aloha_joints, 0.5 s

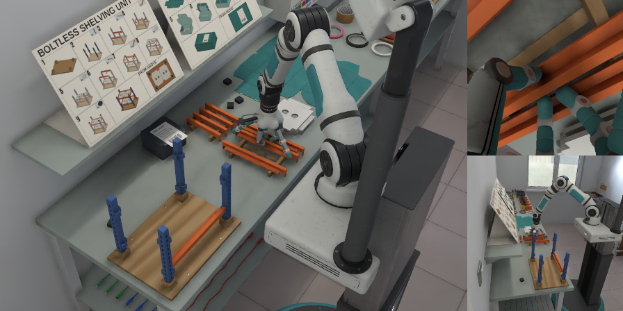R joints 37 51 101 1 28 51, 478 -314 42, 0 0 -100, 3 -100 0, 24, tips 0 -20 147, 113 -37 129, 12 16 146, -12 16 146, -113 -37 129. Torso joints 824. Base. Camera -269 981 1417, 40 -59 -70, -82 -57 1
[0.648, 0.888, 1.769, 0.013, 0.481, 0.886, 0.15, 0.000, -0.020, 0.147, 0.113, -0.037, 0.129, 0.012, 0.016, 0.146, -0.012, 0.016, 0.146, -0.113, -0.037, 0.129, 0.824, 0.000, 0.000, 0.000]

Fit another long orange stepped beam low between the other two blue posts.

[0.649, 0.888, 1.770, 0.012, 0.480, 0.885, 0.02, 0.000, -0.004, 0.140, 0.110, -0.036, 0.131, 0.004, 0.005, 0.141, -0.004, 0.005, 0.141, -0.111, -0.036, 0.131, 0.824, 0.000, 0.000, 0.000]
